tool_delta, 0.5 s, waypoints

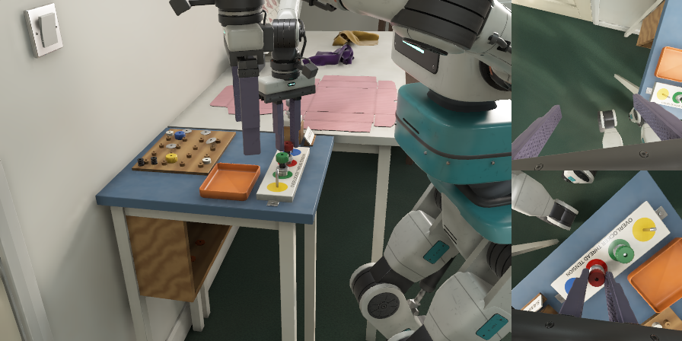R 54 493 1123, 0 100 0, -89 0 -45, 28. L -27 303 754, 0 100 0, -12 0 99, 128. Base. Camera 561, -2 45 89, 100 4 0

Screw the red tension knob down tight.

R500501500500500544492 L500500500 B500500500
